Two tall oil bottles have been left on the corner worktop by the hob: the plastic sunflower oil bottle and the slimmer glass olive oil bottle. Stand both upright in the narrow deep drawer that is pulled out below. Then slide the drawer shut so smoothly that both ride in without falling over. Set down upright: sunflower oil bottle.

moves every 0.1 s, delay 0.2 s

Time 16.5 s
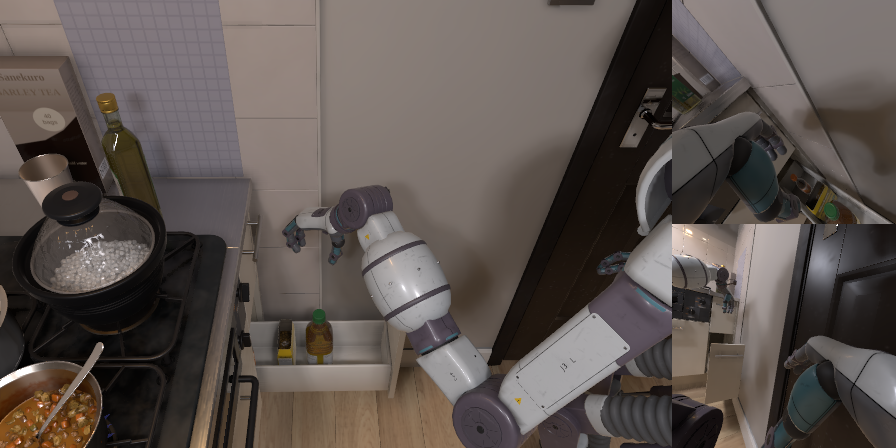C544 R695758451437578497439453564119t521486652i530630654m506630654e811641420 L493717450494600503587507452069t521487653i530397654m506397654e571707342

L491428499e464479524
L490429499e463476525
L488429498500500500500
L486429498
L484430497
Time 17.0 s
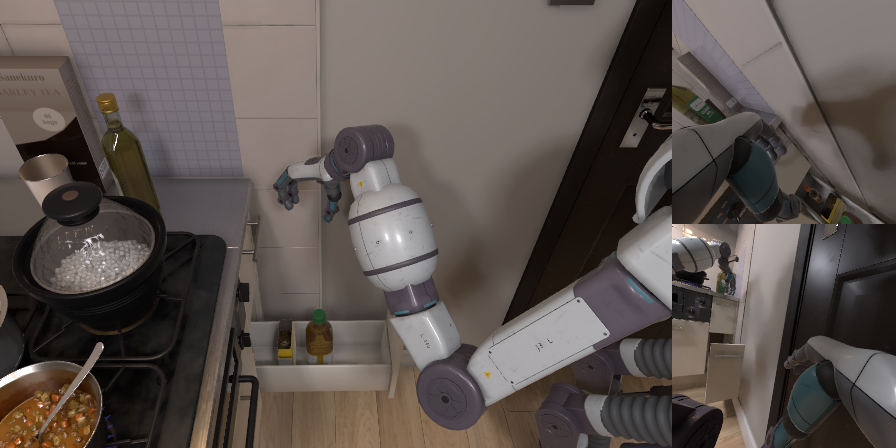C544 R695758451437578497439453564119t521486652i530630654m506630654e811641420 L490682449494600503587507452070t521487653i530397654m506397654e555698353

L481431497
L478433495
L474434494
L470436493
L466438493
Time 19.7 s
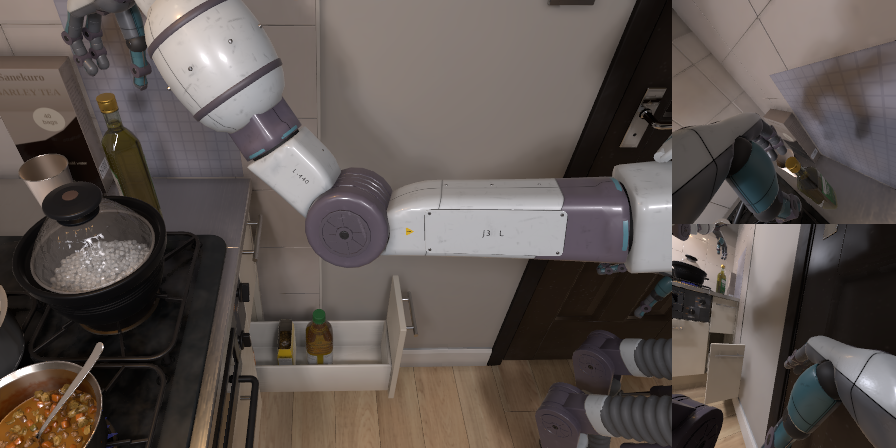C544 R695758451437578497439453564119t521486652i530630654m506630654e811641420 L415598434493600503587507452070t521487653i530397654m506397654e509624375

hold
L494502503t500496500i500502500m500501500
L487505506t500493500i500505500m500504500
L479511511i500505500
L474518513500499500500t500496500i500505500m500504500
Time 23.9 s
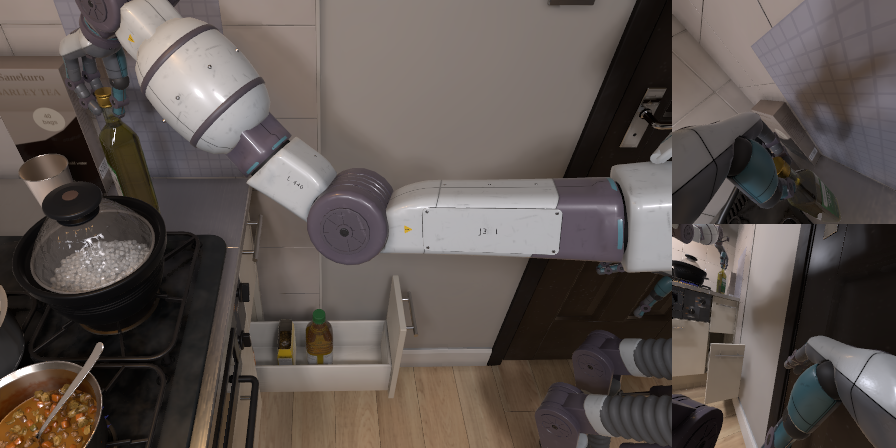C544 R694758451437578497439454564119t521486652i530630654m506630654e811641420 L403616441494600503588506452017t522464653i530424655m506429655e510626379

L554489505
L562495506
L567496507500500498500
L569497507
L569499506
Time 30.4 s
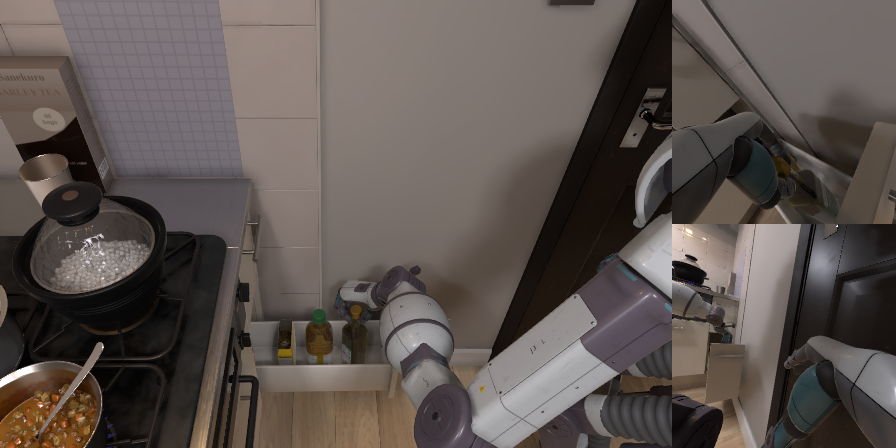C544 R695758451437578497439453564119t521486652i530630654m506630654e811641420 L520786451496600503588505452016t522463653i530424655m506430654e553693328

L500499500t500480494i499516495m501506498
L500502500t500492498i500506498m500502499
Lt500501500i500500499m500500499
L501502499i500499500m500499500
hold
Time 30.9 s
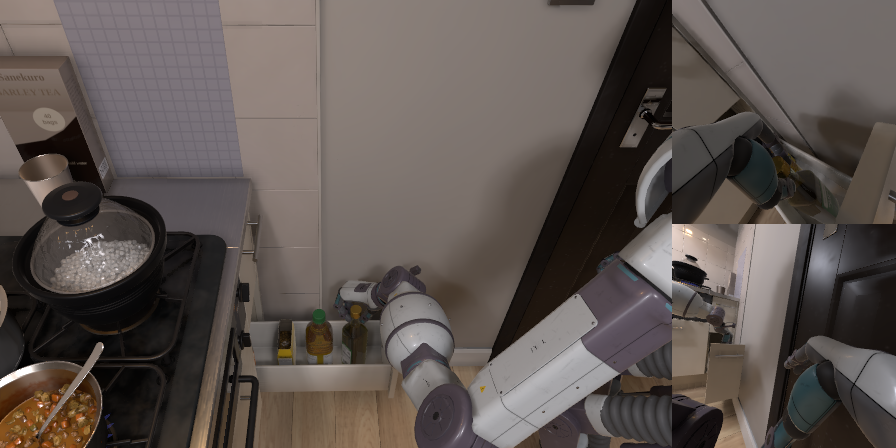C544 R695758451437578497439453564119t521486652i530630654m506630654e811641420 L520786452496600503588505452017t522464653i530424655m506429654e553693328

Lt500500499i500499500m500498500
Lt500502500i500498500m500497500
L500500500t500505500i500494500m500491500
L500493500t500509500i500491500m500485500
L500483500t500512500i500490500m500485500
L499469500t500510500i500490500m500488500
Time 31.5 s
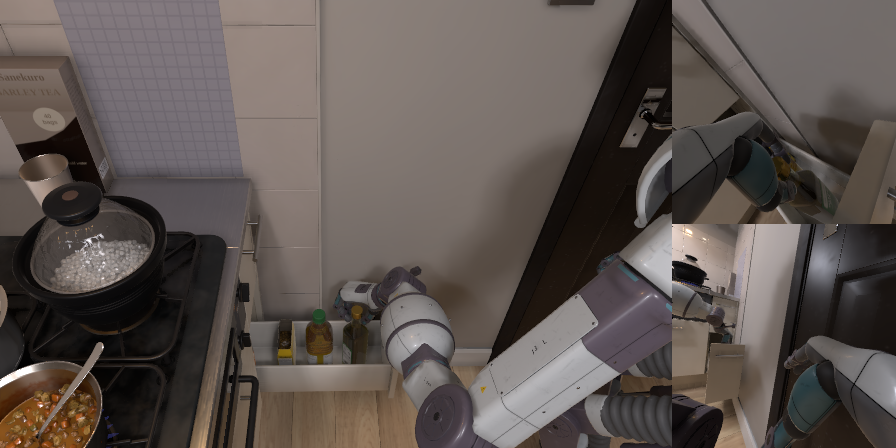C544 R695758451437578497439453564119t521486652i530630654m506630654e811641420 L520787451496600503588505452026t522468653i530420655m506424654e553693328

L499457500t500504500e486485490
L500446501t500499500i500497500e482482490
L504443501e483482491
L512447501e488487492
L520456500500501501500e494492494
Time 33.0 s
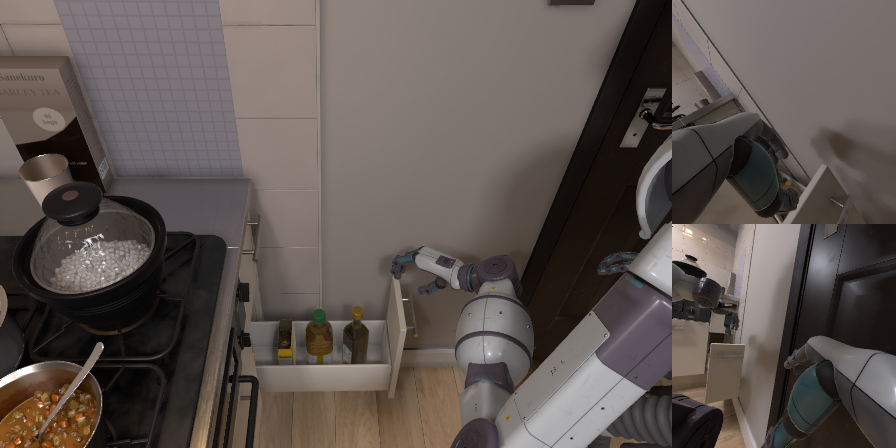C544 R695758451437578497439453564119t521486652i530630654m506630654e811641420 L558749452461588526575547453051t522478653i530407655m506407654e565697315

L532532500509502514500e528517509
L525543500507501511500e526516513
L514554499506500509500e523515518
L505559499506500509500e520515523
L494557499506501509500e514513524
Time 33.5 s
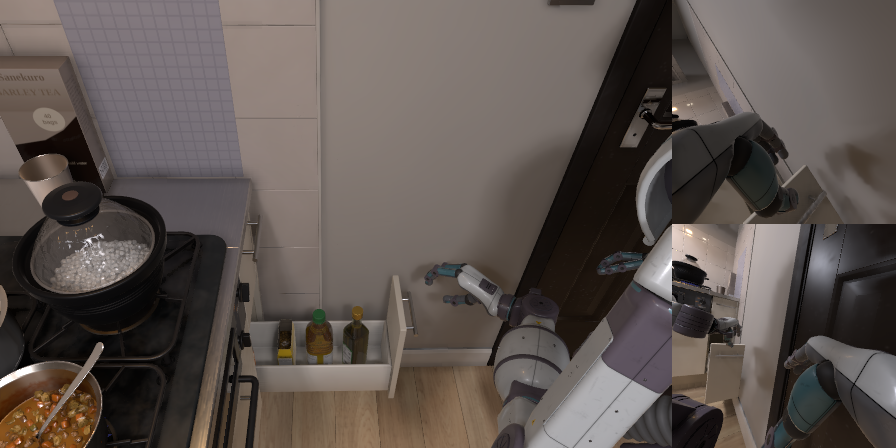C544 R695758451437578497439453564119t521486652i530630654m506630654e811641420 L577762452440569540557573461051t522478653i530407655m506407654e583707320

L486547499505500507500e509510523
L477532499503500504500
L473518499
L474507499
L482502499
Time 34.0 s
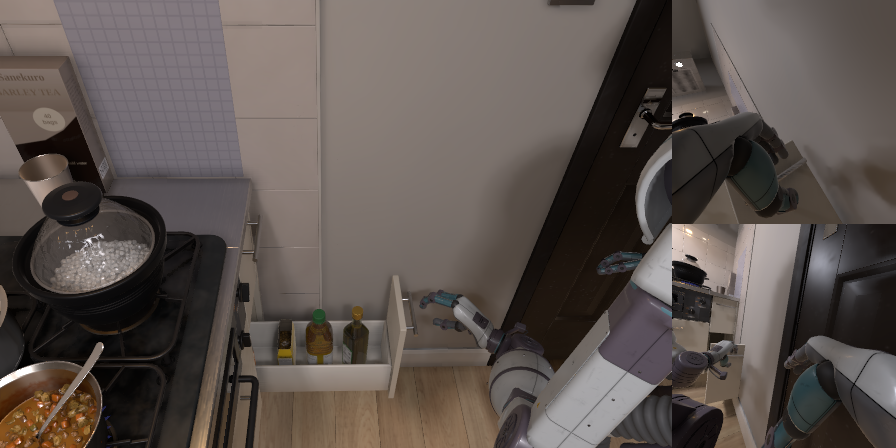C544 R695758451437578497439453564119t521486652i530630654m506630654e811641420 L573784452432557546547582468051t522478653i530407655m506407654e587712329

L490500500
L496499500
hold
hold
hold
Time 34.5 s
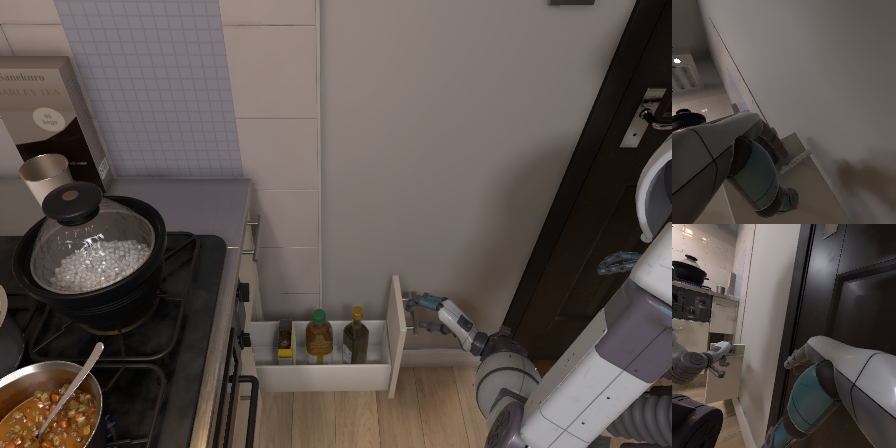C544 R695758451437578497439453564119t521486652i530630654m506630654e811641420 L564785452432557546547582468051t522478653i530407655m506407654e584710329

hold
hold
L500501500
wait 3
L496500500t500497501i500504500m500503500
L492500500t500495501i500506500m500505500
L487500500t500495500i500506500m500505500
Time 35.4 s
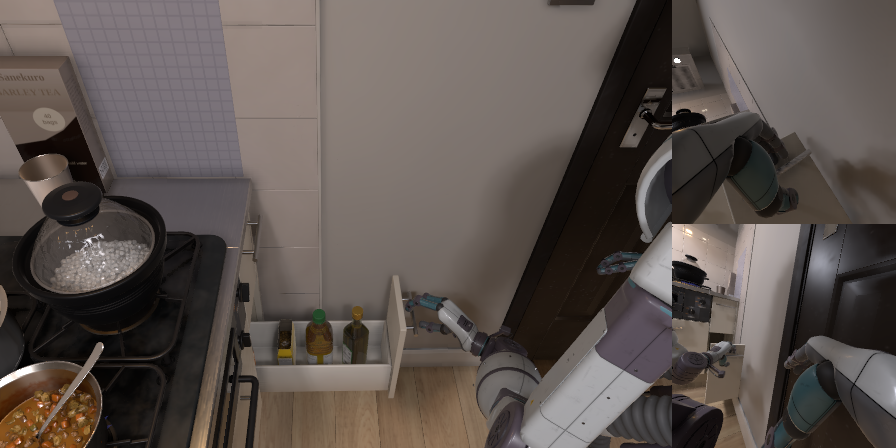C544 R695758451437578497439453564119t521486652i530630654m506630654e811641420 L564786452432557546547582468051t522478653i530407655m506407654e584710329

L485500500t500495500i500506500m500505500
L481500499t500495500i500506500m500505500
L476500498i500506500m500504501
L468501498t499495500i500506500m499504501
L462501498t499495500i500506500m499504501
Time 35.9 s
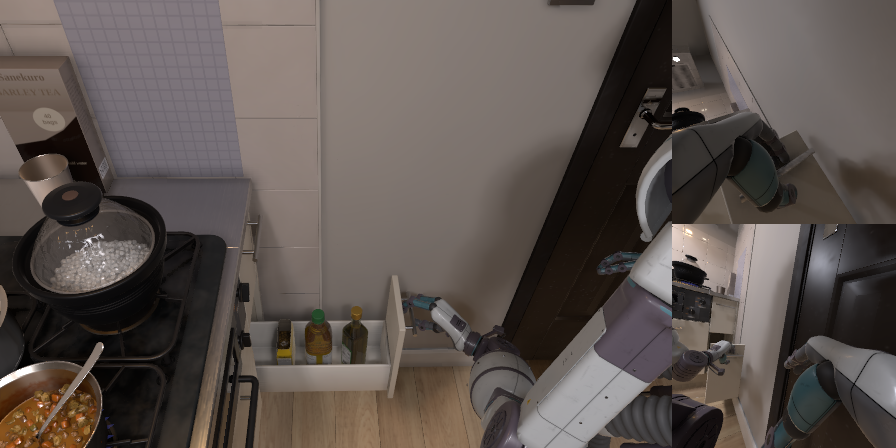C544 R695758451437578497439453564119t521486652i530630654m506630654e811641420 L558785452432557546547582468033t522470654i530417655m507416654e581709329

L457501499t500495500i500506500m499504500e479491501
L453500499t500495500i500501500m500505500e478490502
L450501498t500494499m500505500e478489502
L448501498t500494500m500504501
L448501498t500495500m499504501
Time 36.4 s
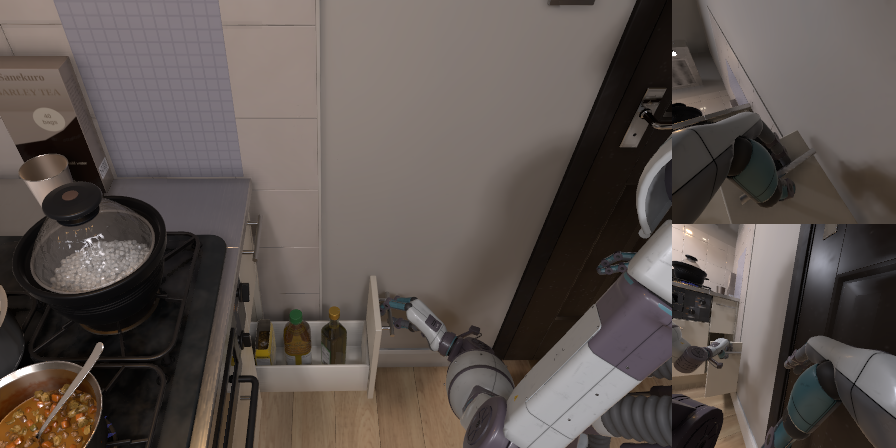C544 R695758451437578497439453564119t521486652i530630654m506630654e811641420 L542785451432557546547582468020t522464654i530423655m506424654e573706330

L448500498t500496500m499504500
L449501497t500495500m499505500
L449500498t500495500m500504501
L448500498t500496498i500505498m500499500
L448499498t501488496i500510497m500500499e481490510
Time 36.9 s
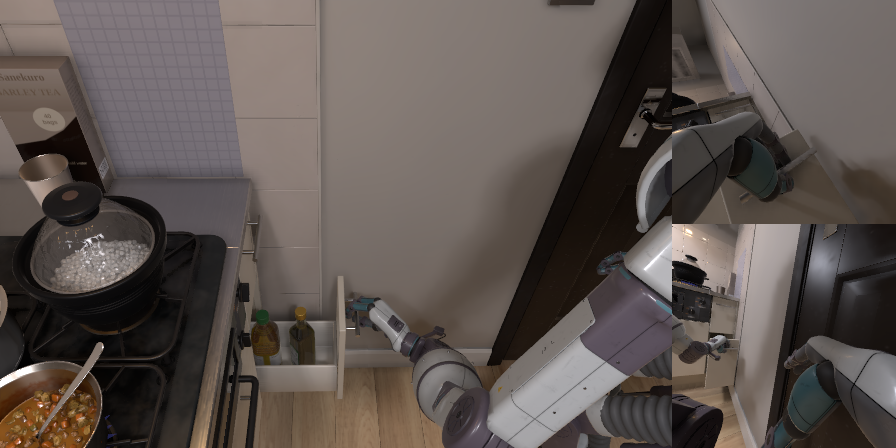C544 R695758451437578497439453564119t521486652i530630654m506630654e811641420 L517785451432557546547582468008t522457654i530422655m506434654e565702332

L448499498t502480492i500514495m500502497
L449498498t502479492i500512496
L450497498500499499500t501479492i499512496m500502499
L451496498m500500501
L455496499
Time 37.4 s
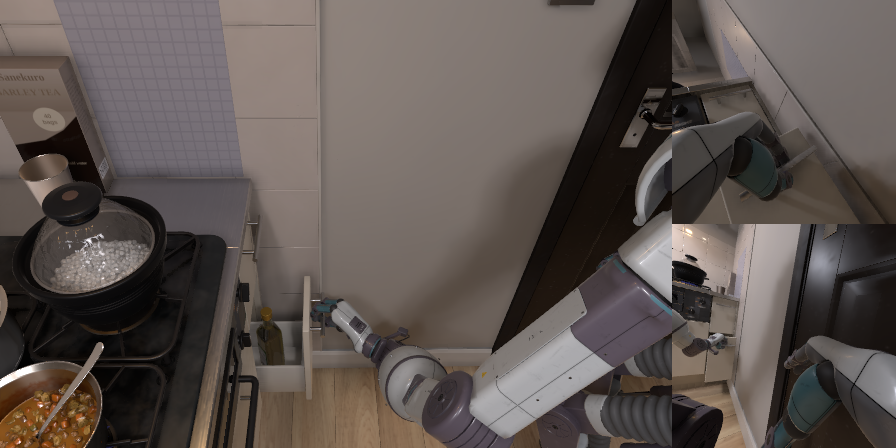C544 R695758451437578497439453564119t521486652i530630654m506630654e811641420 L493786450432557546547582468000t523452652i530429653m506439650e557698337

L459496499t500481493
L466495499
L471495499
L477496499
L482496499
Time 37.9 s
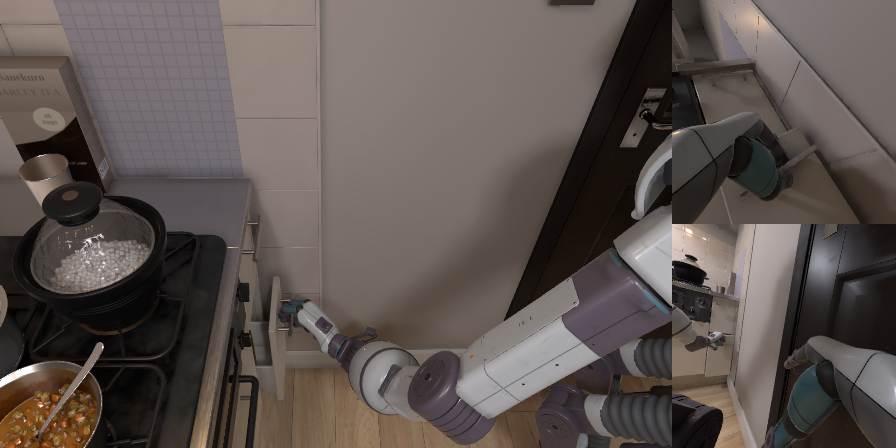C544 R695758451437578497439454564119t521486652i530630654m506630654e811641420 L472786450432557546548582468000t523452652i529430653m506439651e552695345

L487496499
L490496499t499481493
L493496500
L495496500
L496496500m500499501
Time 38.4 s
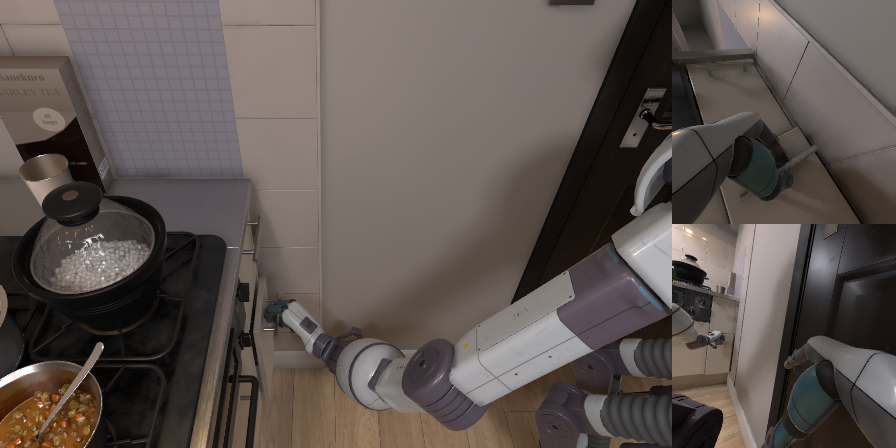C544 R695758451437578497439454564119t521486652i530630654m506630654e811641420 L464786450432557546548582468000t523452652i529430653m506440651e551695350

L497496499
L498496500m500500499
L501496500t501480492
L503496500
L506496500
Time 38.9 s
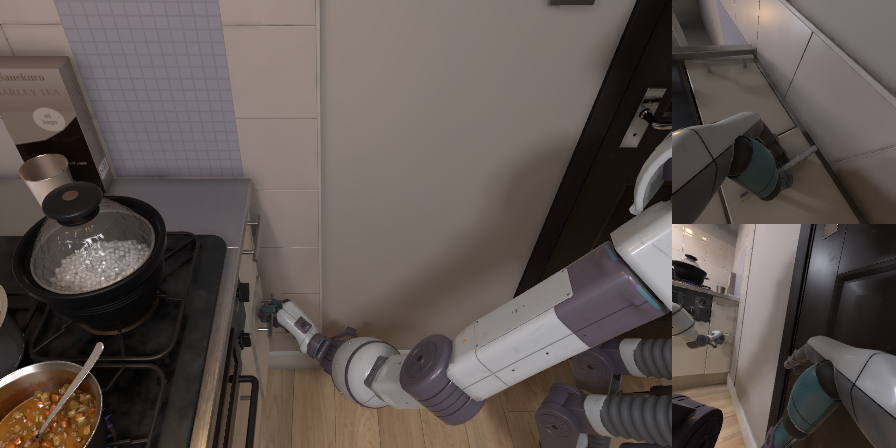C544 R694758451437578497439454564119t521486652i530630654m506630654e811641420 L460786450432557546548582469000t523452652i529429653m506439651e550694352

L506496500
L505496500
L504496500
L503496500
L502496500
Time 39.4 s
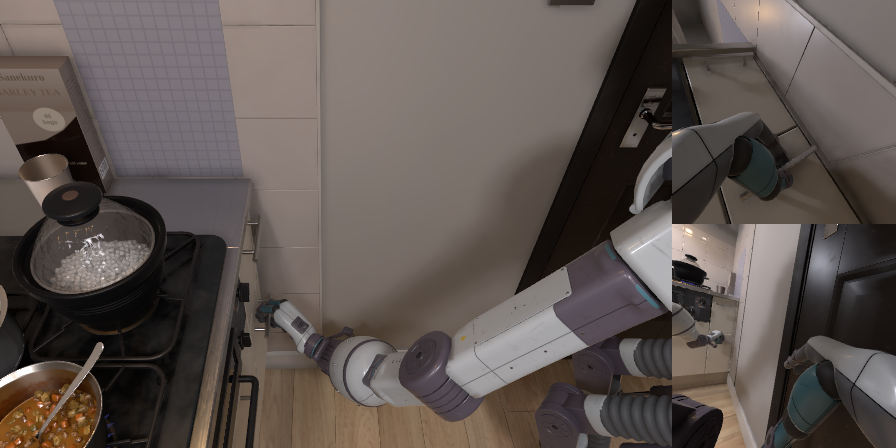C544 R694758451437578497439454564119t521486652i530630654m506630654e811641420 L459786450432557545548582469000t523452652i529429654m506439650e550694353

L501496500
L500496500
L500496500
hold
L500496500
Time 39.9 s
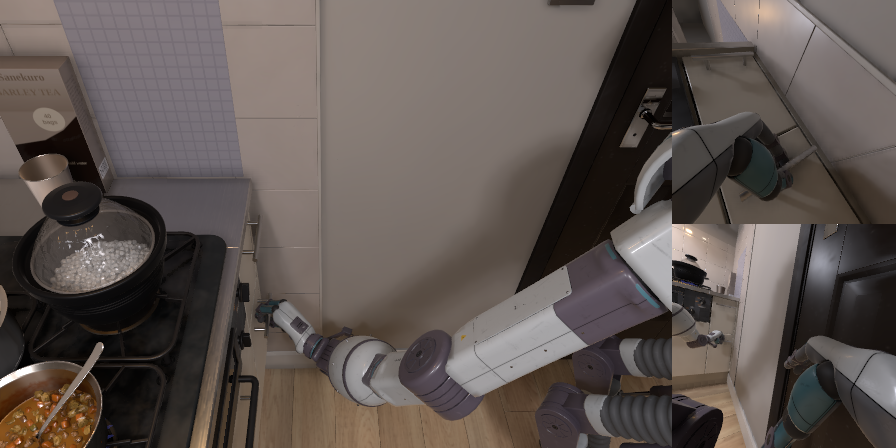C544 R695758451437578497439454564119t521486652i530630654m506630654e811641420 L458786450432557546548582469000t523452652i529430653m506439650e550694353

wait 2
L499496500m500500501
L497496500
L496496499
L494496499i501509497
L492496499
L491496499
L501500500500500500500
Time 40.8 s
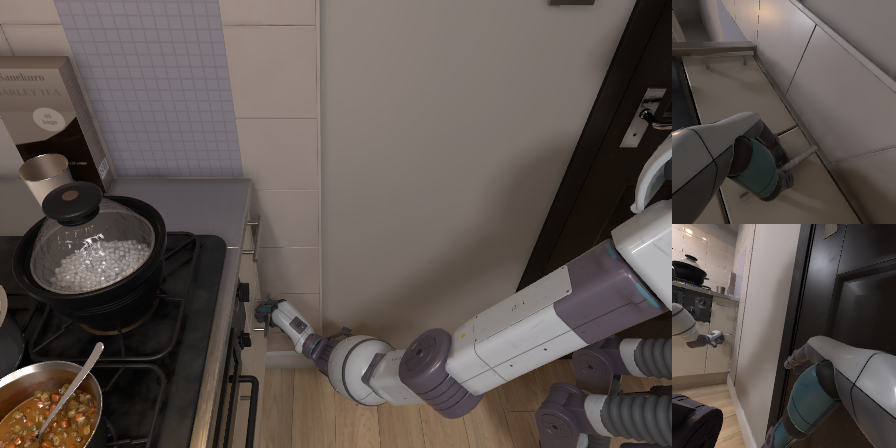C544 R695758451437578497439453564119t521486652i530630654m506630654e811641420 L458786450432557546547582468000t524453652i530432653m506441650e550694354

hold
hold
L500498500t500482494i499510496m500499500
hold
hold
L501498500t500489496i500506498
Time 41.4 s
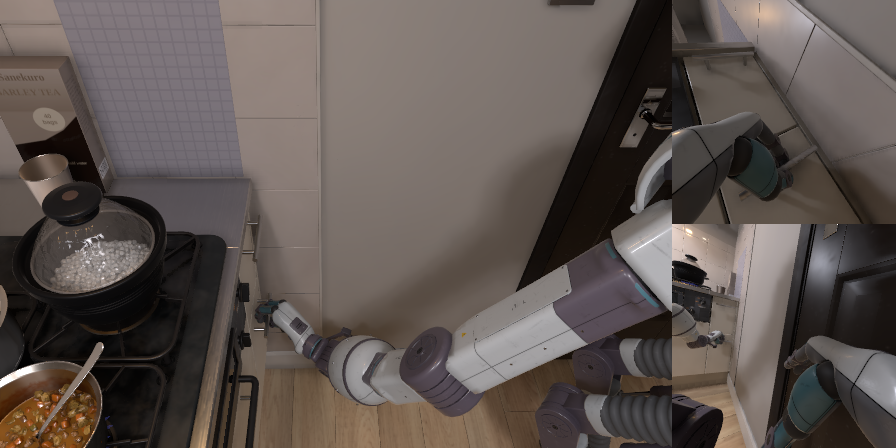C544 R695758451437578497439453564119t521486652i530630654m506630654e811641420 L458787450431556546547583469000t524452652i529431653m506441650e550694355

Lt500498499i500501500m500500501
L502498500t500501500i501500500m500499500
L503499500i500499500
Lt500499499i500499500m500498500
L505500499t500499499i500499499m500498500
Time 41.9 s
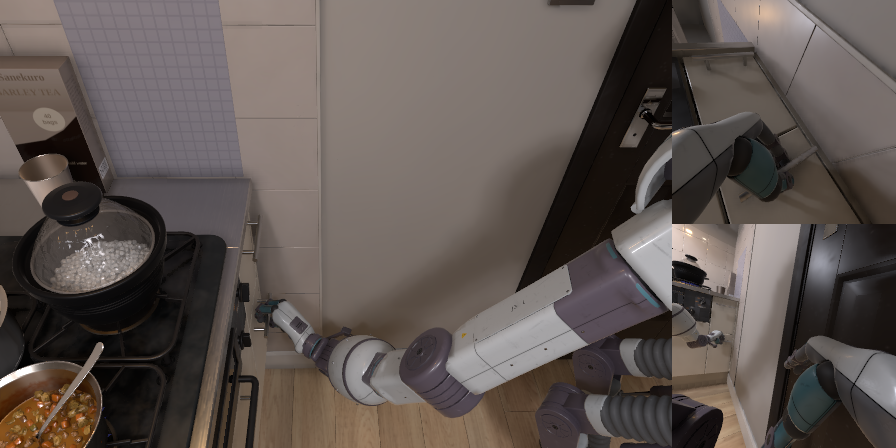C544 R695758451437578497439453564119t521486652i530630654m506630654e811641420 L458786450431556546547583469000t523455653i530430653m506441650e550694355

L511499499t500502499i500496499m500496500
L519498500t499508500i500491500m500487502
L532495500t499513500i501487500m500480503
L544490499t499515501i501484501m500485502
L549480496t499512501i500487501m500481501
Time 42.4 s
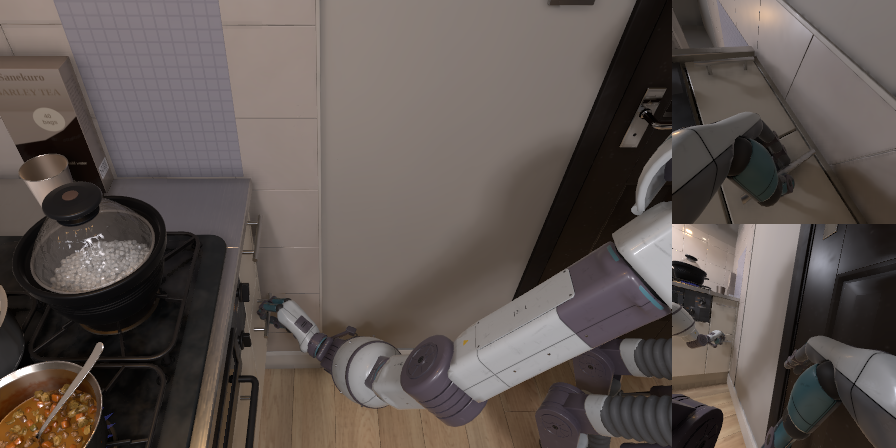C544 R695758451437578497439453564119t521486652i530630654m506630654e811641420 L462785450432557546547582469016t523461652i529420654m506428653e550694351

L548471495t499511501i500491501
L541469494t500508500i500494500m500489500
L535473494i500497500e499490468
L524480496t500502500i499500500
L516487497i500502500
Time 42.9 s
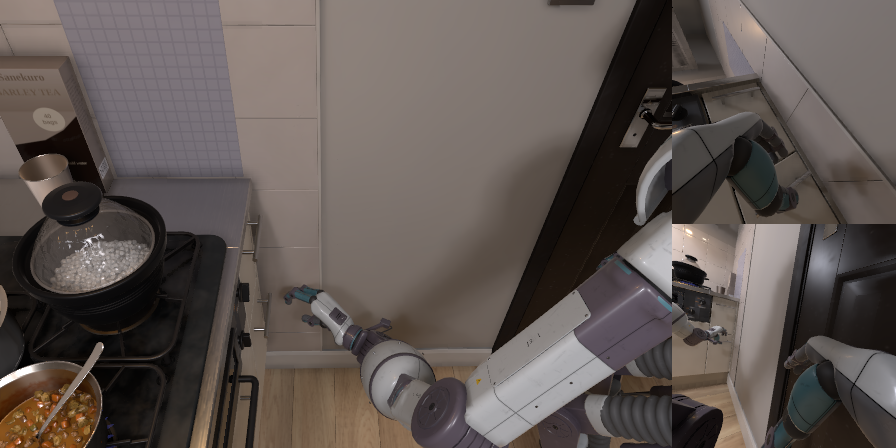C544 R695758451437578497439453564119t521486652i530630654m506630654e811641420 L484773448432557545548582468054t521479653i530403655m506405654e552692330

L508494499m500500501
hold
hold
hold
L500500500
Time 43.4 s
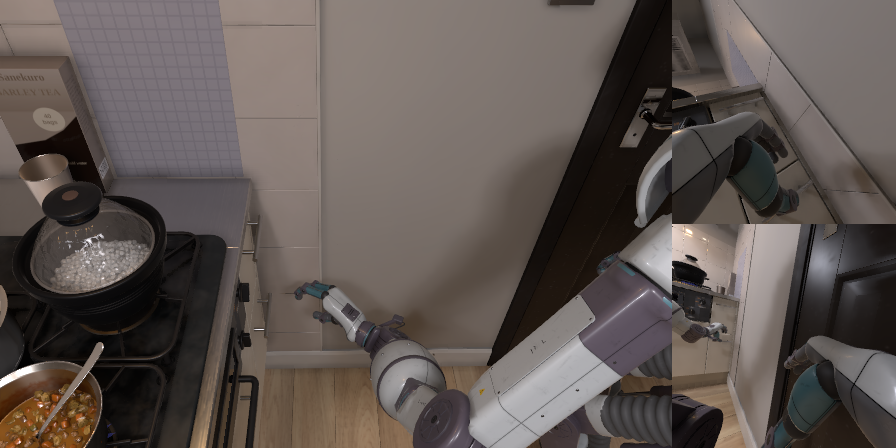C544 R695758451437578497439453564119t521486652i530630654m506630654e811641420 L490768447432557546547582468056t521480653i530404655m506404655e552690324

hold
hold
hold
hold
hold
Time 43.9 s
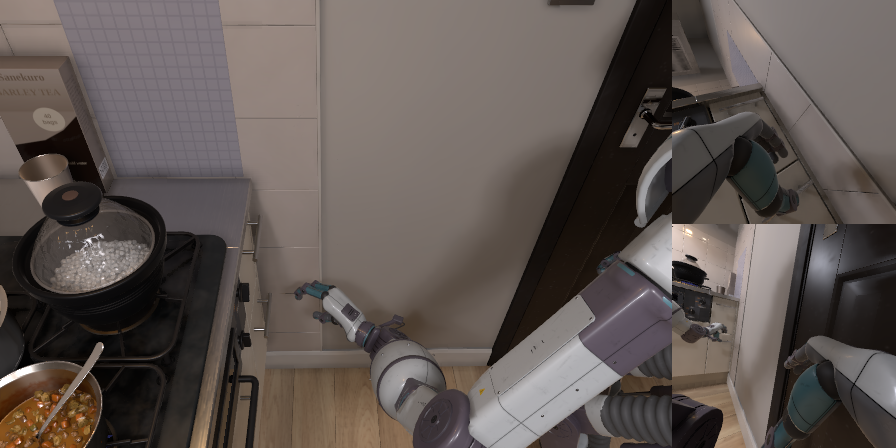C544 R695758451437578497439453564119t521486652i530630654m506630654e811641420 L490768447432557546547582468055t521480653i530404655m506404655e552690324

hold
hold
hold
hold
hold
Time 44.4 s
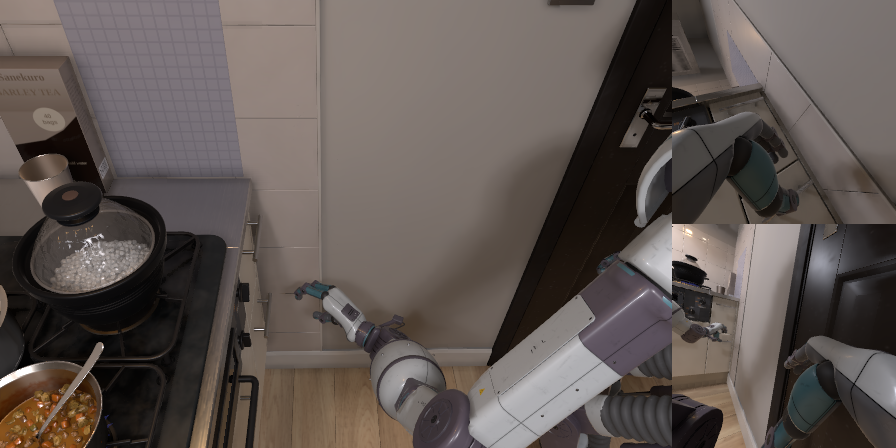C544 R695758451437578497439453564119t521486652i530630654m506630654e811641420 L490768447432557546547582468055t521480653i530404655m506404655e552690324

done
